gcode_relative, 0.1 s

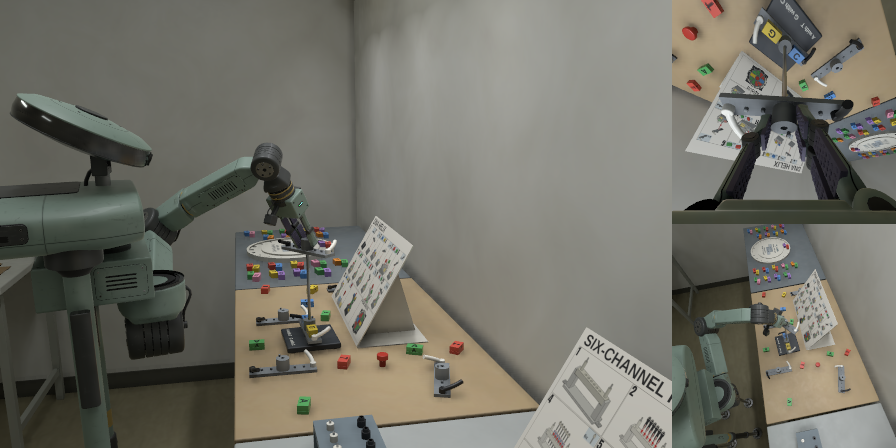R 627 216 1135, 45 27 -85, -52 86 -1, 30. Base. Camera 157 -1210 1478, 36 91 -20, 93 -37 -2

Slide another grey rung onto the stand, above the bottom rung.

G91 G1 X-0.5 Y-0.6 Z-9.9 A0.0 B0.0 C0.0 S1.3
